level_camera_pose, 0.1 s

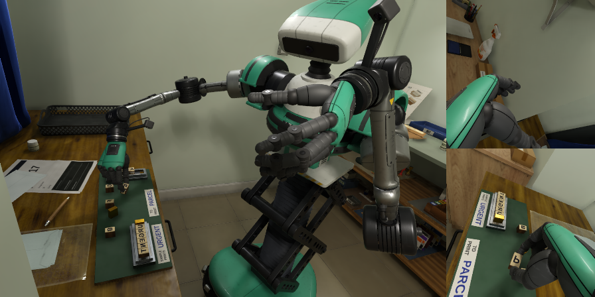R -251 519 705, 16 99 -1, -1 -1 -100, 11, tips 15 28 124, 15 64 125, 7 44 65, -10 41 57, -22 41 52. L 63 118 323, -97 26 3, -4 -25 97, 96, tips 15 12 123, 21 -106 124, 4 -106 125, -13 -107 122, -28 -104 102. Base. Camera 1364, 5 45 89, 99 -12 0
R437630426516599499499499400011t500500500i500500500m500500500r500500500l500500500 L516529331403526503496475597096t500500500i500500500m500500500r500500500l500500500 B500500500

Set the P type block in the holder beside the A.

R437630440510599503511502401000t501515496i502486496m500500499r499500500l500500499
